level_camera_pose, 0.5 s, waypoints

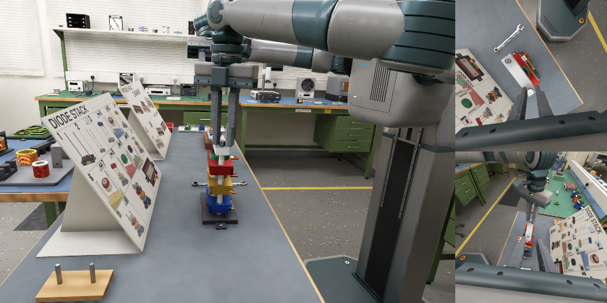R -41 51 837, 12 64 -76, -99 0 -16, 29. L -2 166 645, 0 100 0, 94 0 -35, 22. Camera 365, 1 29 96, 100 -5 0
R490513459512564424401500484029 L499542411500600500594500465022

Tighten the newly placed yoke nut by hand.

L499542411500600500566500575022
